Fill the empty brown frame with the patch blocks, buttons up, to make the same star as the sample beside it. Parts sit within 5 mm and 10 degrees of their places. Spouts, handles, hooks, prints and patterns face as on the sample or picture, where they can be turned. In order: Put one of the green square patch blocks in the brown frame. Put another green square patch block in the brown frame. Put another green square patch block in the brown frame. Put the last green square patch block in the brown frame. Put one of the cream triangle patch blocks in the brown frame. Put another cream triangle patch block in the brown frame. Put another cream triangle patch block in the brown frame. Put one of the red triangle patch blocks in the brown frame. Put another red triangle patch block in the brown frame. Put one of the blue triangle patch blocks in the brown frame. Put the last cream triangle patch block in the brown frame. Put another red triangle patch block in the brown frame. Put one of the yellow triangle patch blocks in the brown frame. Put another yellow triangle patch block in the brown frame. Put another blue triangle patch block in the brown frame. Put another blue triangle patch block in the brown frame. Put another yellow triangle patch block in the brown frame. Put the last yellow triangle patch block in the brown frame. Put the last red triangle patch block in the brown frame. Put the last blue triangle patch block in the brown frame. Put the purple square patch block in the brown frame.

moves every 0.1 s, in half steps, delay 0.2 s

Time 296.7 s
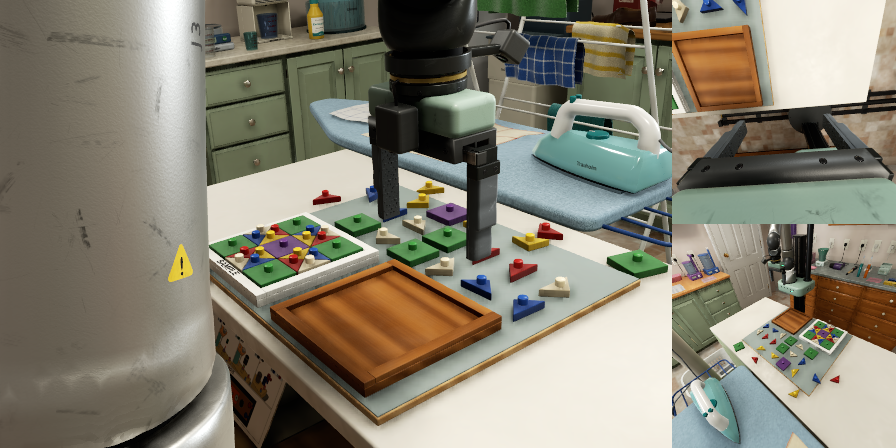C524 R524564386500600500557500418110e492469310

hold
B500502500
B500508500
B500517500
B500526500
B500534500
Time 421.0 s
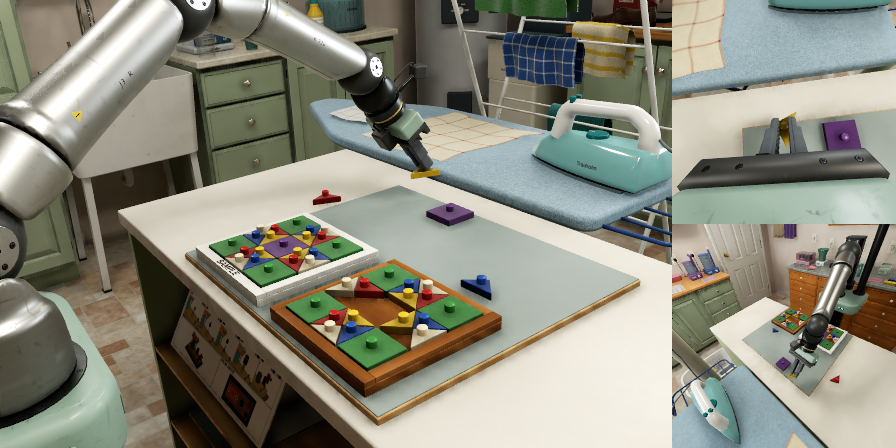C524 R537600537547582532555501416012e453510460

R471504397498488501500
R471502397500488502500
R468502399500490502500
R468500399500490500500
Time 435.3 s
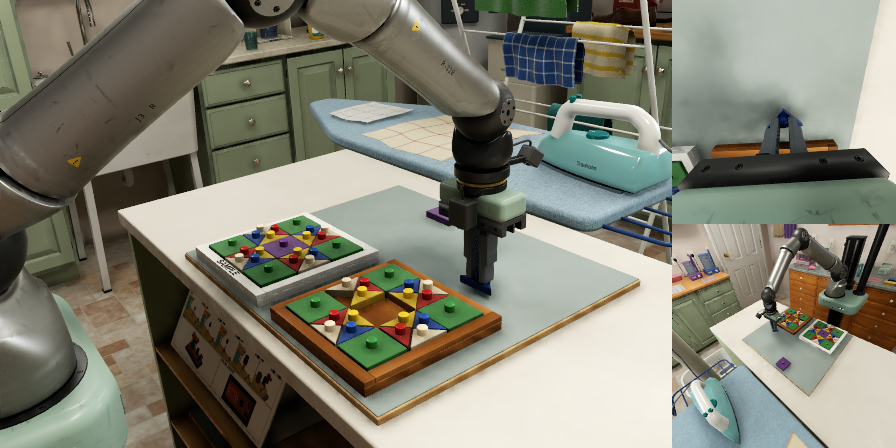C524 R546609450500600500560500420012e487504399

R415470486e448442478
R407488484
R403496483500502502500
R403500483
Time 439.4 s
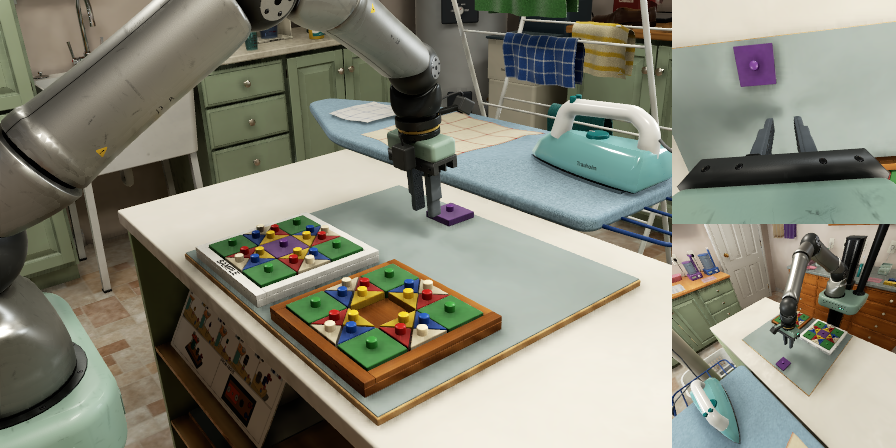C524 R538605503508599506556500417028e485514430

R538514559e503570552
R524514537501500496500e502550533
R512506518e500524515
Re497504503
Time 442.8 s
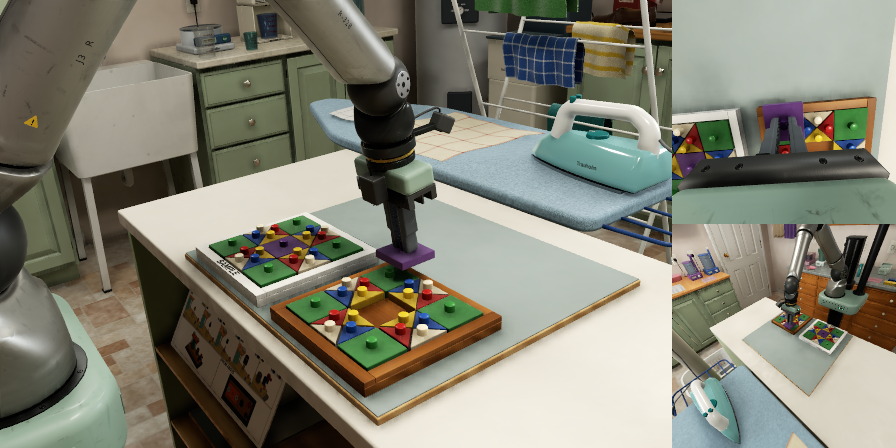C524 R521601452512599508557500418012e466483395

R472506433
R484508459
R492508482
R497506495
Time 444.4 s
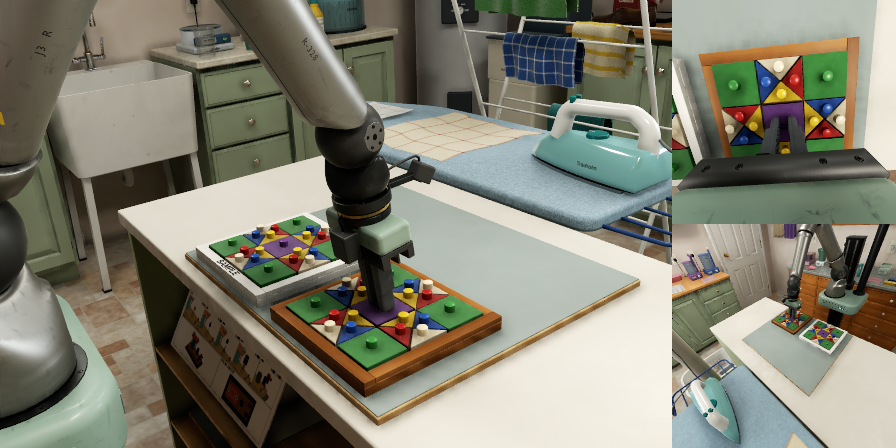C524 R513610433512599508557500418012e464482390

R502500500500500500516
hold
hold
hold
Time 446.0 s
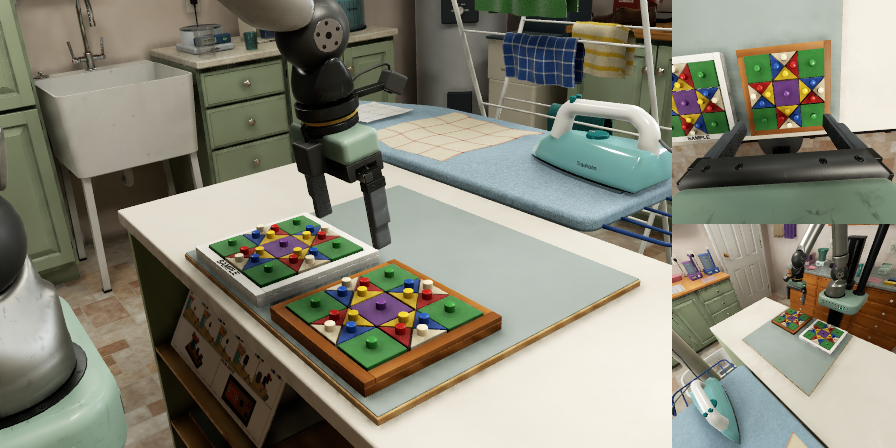C524 R504580430511599508557500418110e434469389

R500500500
hold
hold
hold
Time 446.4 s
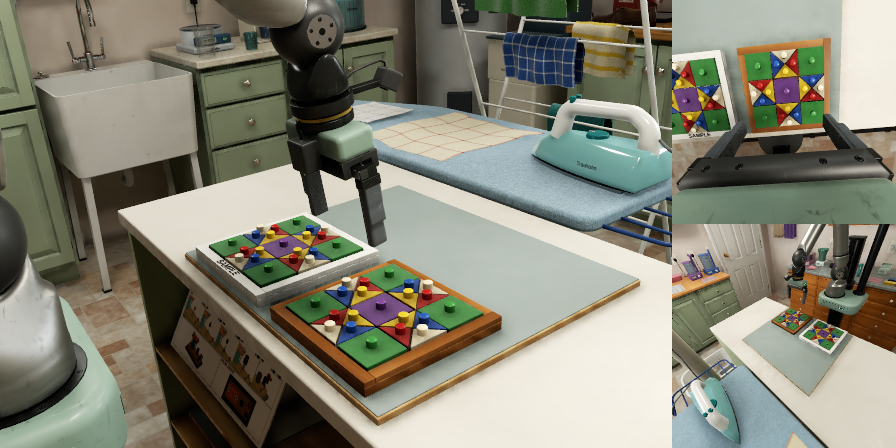C524 R504580429511599508557500418110e433469390

hold
hold
hold
hold
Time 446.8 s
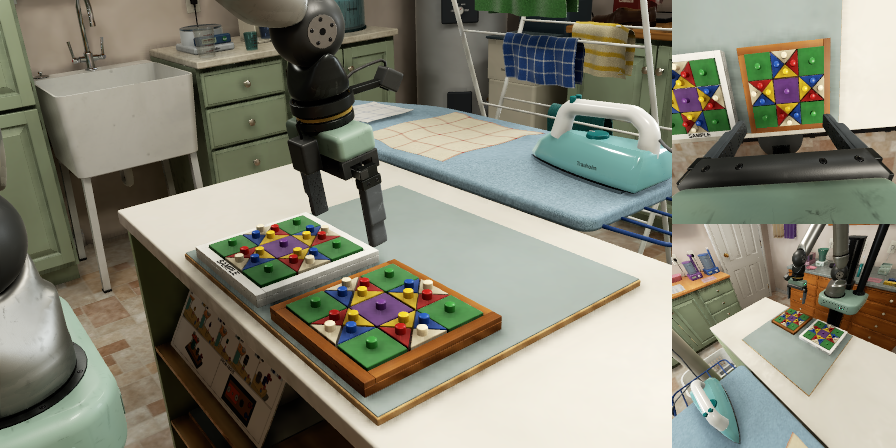C524 R504580429511599508557500418110e433469390

hold
hold
hold
hold
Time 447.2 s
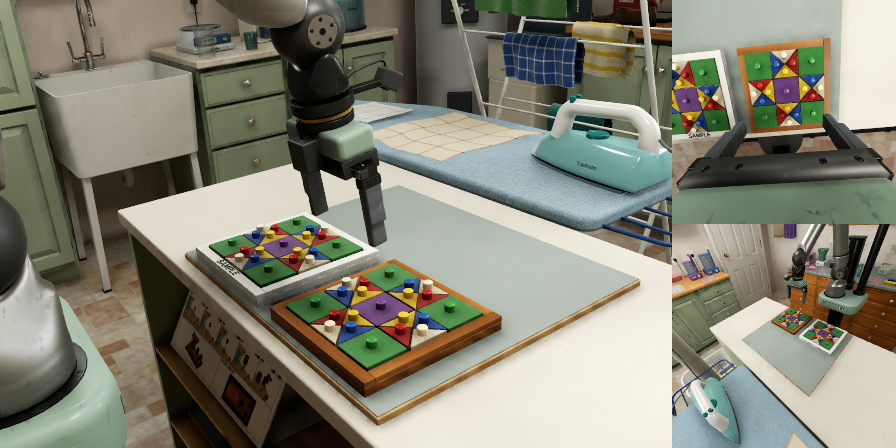C524 R504580429511599508557500418110e433469390

done
